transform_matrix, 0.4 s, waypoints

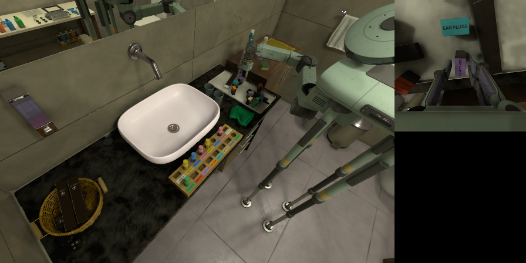R 743 -117 53, 0 0 -100, 100 6 0, 37. Base. Camera 38 905 864, 46 -42 -78, -60 -80 7
matrix: -0.060 0.998 0.000 0.743 0.998 0.060 -0.003 -0.117 -0.003 -0.001 -1.000 0.053; gripper: 0.037
base: 0.000 0.000 0.000

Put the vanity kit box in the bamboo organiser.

matrix: -0.060 0.998 0.000 0.743 0.998 0.060 -0.002 -0.117 -0.002 0.000 -1.000 0.053; gripper: 0.017
